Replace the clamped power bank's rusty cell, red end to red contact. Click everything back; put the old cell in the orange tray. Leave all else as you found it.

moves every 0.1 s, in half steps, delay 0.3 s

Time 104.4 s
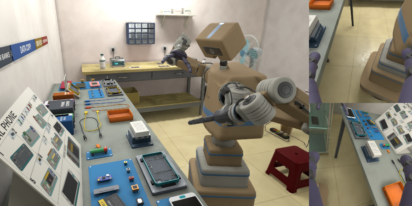C519 R530542531483539410405468504126t500426646i500574647e534544639 L552574437469547583593495537126t500575646i500426647e626561399

R503498502 L502498501
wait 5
L503496502
hold
hold
hold
R502494501 L501494503
R503484502e501488498 L502484501e502484501
R503470502e501476498 L503470502e506468502
R503458502e501464498 L503458502e504458500
R503450502e502458497 L503450502e501454498
R503450502e504458498 L502450501e500454496
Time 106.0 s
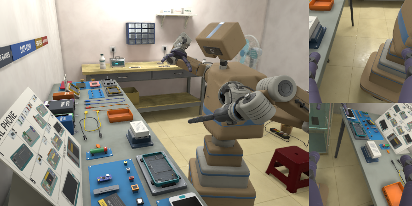C519 R530540531483540410405468504126t500426646i500574647e534543638 L552572436469547583593495537126t500575646i500426647e626560399

R503452502499500502500e503458499 L502452501e501456498
R501460503e503464499 L501460503e503460499
R501464503e503466499 L502464504e503464499
R502460501e503462499 L503460502e501462498
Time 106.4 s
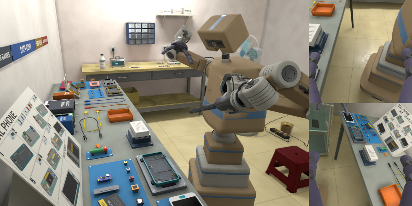C519 R530528531483539410405468504126t500426646i500574647e535532638 L552561436469547583593495537126t500575646i500426647e627548399

R503460502e503462499 L502458501e501460498
R503460502e501464498 L502460501e501460498
R502460504e501464498 L503460502e501462498
R501458503e503460499 L503458502e501460498
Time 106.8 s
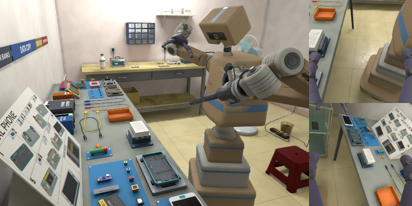C519 R530522531483539410405468504126t500426646i500574647e536526638 L552555437469547583593495537126t500575646i500426647e627542398

R502458501e503460499 L501456503e501456498
R503460502e501462498 L501458503e501458498
R502458504e501462498 L503456502e501458498
R502456504e503460499 L503456502e503456499
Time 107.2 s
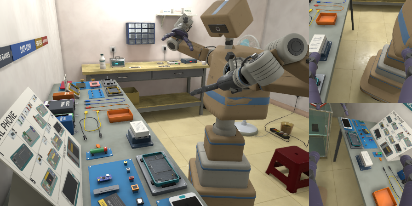C519 R530513531483539410405468504126t500426646i500574647e536518638 L552546437469547583593495537126t500575646i500426647e628534398

R503458502e503460499 L502458501e503456499
R502468501e500466500 L501466503e503460499
R501480503e499478502 L501480503e504468500
hold
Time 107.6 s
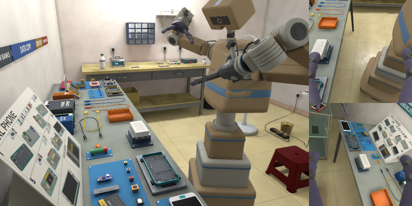C519 R530505531483539410405468504126t500426646i500574647e537510638 L552538437469547583593495537126t500575646i500426647e628524398

L503496502
hold
R503496502
hold
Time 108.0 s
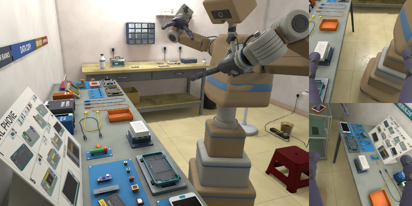C519 R529502531483539410405468504126t500426646i500574647e537506638 L552535437469547583593495537126t500575646i500426647e629518398

B501500503
B505502513
B510506528
R498498499501500498500 B516509544
R499498497 B521511558
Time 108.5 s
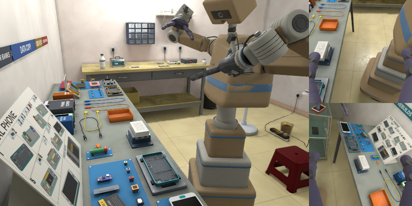C519 R529502531483539409405468503126t500426646i500574647e535505637 L552534436469547583592495538126t500575646i500426647e630518398

B523513566
B524514568
B523513567
B522512562
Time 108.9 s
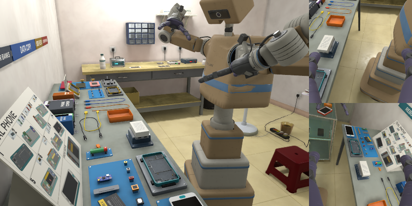C519 R524502519494539408405468492126t500426646i500574647e517505626 L557534428459547579587495548126t500575646i500426647e638518400

B518510550
B513507536
B506504518
hold
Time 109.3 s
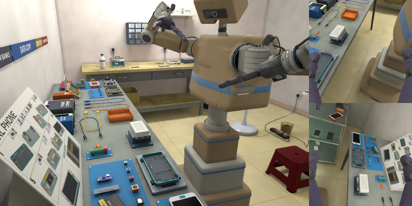C519 R517502497514540409409468472126t500426646i500574647e486505599 L569535416444547568575495566126t500575646i500426647e655518406

hold
hold
hold
hold
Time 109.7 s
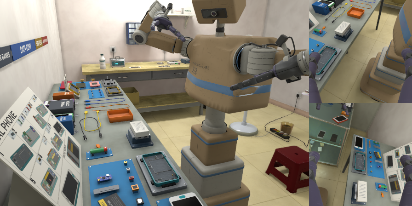C519 R516502492518540410411468468126t500426646i500574647e482505595 L572534413440547565572495569126t500575646i500426647e658518407

hold
hold
R502498504503508481500t500508500i500492500
R501498503508518458500t500512500i500488500
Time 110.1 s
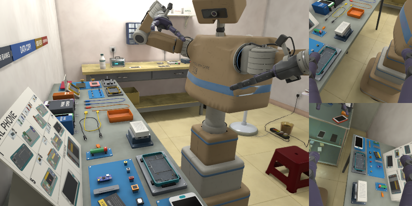C519 R516502492518540410411469468126t500426646i500574647e483505594 L572534413441547566572495569126t500575646i500426647e657518406

R501498503514530433500t500511500i500489500
R502496504518538416500t500509499i500490499
R502498504519542407500t500507500i500489500
R502498504518542405500i500489500
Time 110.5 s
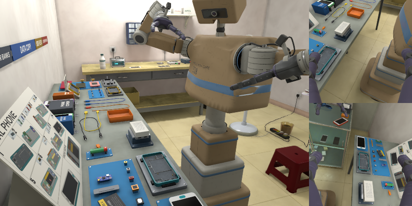C519 R516502492518539410404489476113t500435646i500564647e482506594 L572534413441547565572495569126t500575646i500426647e657518406

R502498504518540405500t500506500i500495500
R501498503519542403500t500506500i500496500
R501498503520542406500t500507500i500496500
R502498504521542404500t500506501i500483500
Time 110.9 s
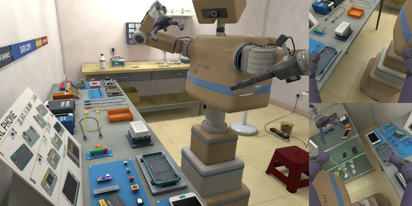C519 R516502492518539410412546503095t500443646i500554647e482506593 L572534413441547566572495569126t500575646i500426647e657518406

R502498504519542403500t500501500i500498500
R502496504518542405500t500501500
R501496503520542406500
R501498503521542404500
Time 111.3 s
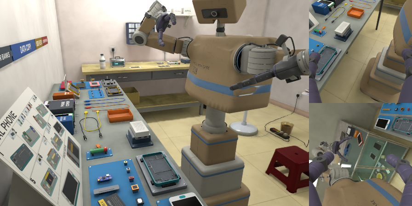C519 R516502492518540410477591535076t500451647i500544647e482507592 L572534413441547566572495569126t500575646i500426647e657518406

R503498502520542406500
R502498504519542403500
R502498504518542405500
R501498503519542403500e502498501
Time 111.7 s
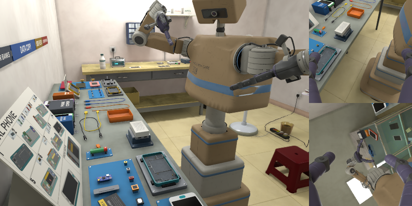C519 R516502492518540410550575543081t500451646i500548647e481508590 L572534413441547566572495569126t500575646i500426647e657518406

R501498503519542403500e505492508
R502498504520540406500
R502498504519542403500
R501498503519542403500
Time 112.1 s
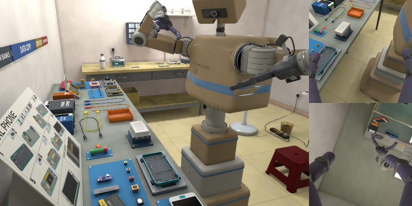C519 R516502492518539410592525529081t500451646i500548647e481508590 L572534413441547566572495569126t500575646i500426647e657518406

R501496503520540406500
R502496504521542404500
R502498504520542406500
R502498504517540409500e502496511
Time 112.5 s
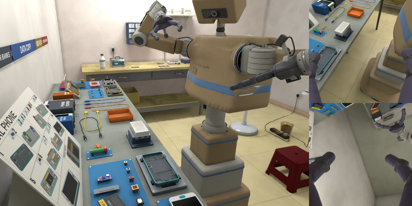C519 R516502492518539410590456499081t500451646i500548647e481508590 L572534413441547565572495569126t500575646i500426647e657518406

R502498504515534424500
R501500503512524444500e502496508
R498506499507514467500
R495518497506510483500
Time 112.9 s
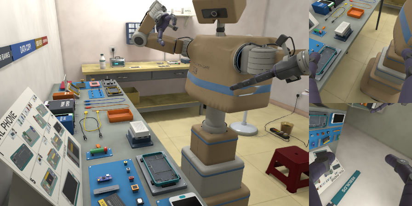C519 R516502492518540410537412469081t500451646i500548647e481508590 L572534413441547566572495569126t500575646i500426647e657518406

R489536491509512486500
R483554487512516481500
R477564483514518478500
R477568481516520475500
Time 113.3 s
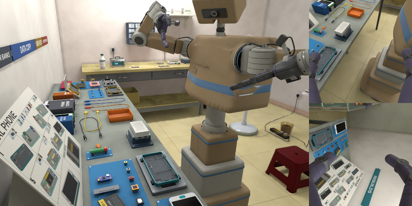C519 R515504492518541410506409460081t500451646i500548647e481508591 L572534413441547565572495569126t500575646i500426647e657518406

R477570481517520473500
R479568482516520475500e498518485
R479566482516522475500e499508490
R477566481516522475500e496514488
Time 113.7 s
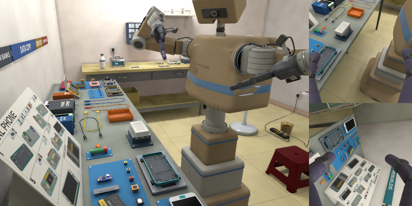C519 R510517487513547413485414451081t500451646i500548647e480513587 L572534413441547565572495569126t500575646i500426647e657518406

R476564482516520475500
R476566482517522473500
R477566481516522475500
R479566482516522475500
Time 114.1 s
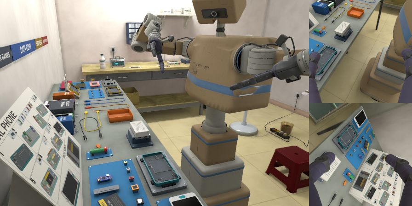C519 R504534482510556418459427445081t500451646i500548647e479518583 L572534413441547565572495569126t500575646i500426647e657518406

R479564482516522475500
R479564482516520475500
R477566481516520475500
R474568481517522473500
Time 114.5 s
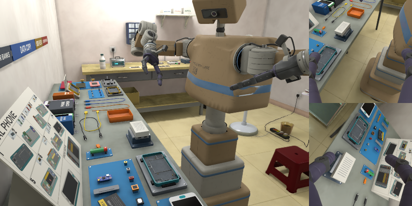C519 R500547478510563423440442445081t500451646i500548647e479523579 L572534413441547565572495569126t500575646i500426647e657518406

R475570479517522473500
R475570479516522475500
R475568479516520475500
R475570479516520475500
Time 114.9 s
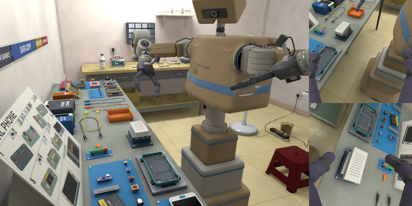C519 R494564473512571431421465450081t500451646i500548647e480530571 L572534413441547565572495569126t500575646i500426647e657518406

R477566481517520477500
R479556484513518480500
R484540488510514485500
R490524494506510490500
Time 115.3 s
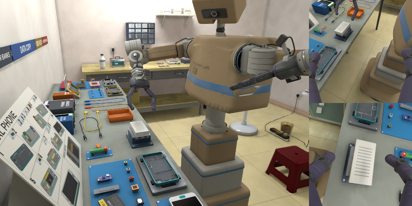C519 R489578469517576437410485458081t500451646i500548647e481534565 L572534413441547565572495569126t500575646i500426647e657518406

hold
hold
R501496503
hold
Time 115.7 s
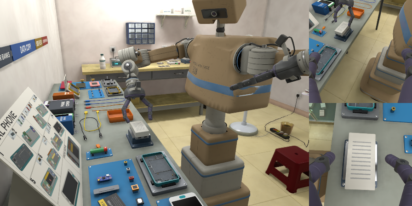C519 R485588466520579442405500468081t500451646i500548647e483537558 L572534413441547565572495569126t500575646i500426647e658518406

R502500501t500505500i500495500
R502506501502500501500
R502514501
R500524500502500501500i500495500
R500530500503500502500i500495500
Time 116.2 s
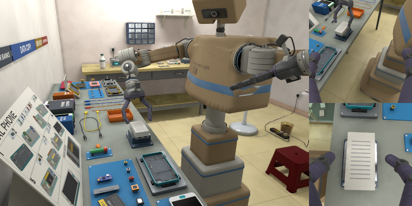C519 R485588466520579442405500468077t500453646i500546647e483537558 L572534413441547566572495569126t500575646i500426647e657518406

R502528501t500502500i500495500
R502520501502502501500t500504500i500495500
R501510503i500495500
Rt500504500i500495500
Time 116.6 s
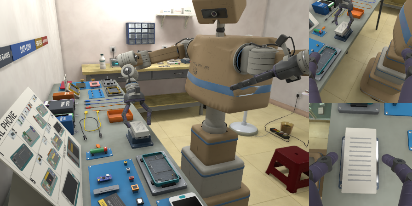C519 R485593465519580443405500468069t500456646i500542647e484539557 L572534413441547565572495569126t500575646i500426647e657518406

R501498503500500500500t500505500i500495500
Rt500505500i500495500
Rt500505500i500495500
Rt500505500i500499500
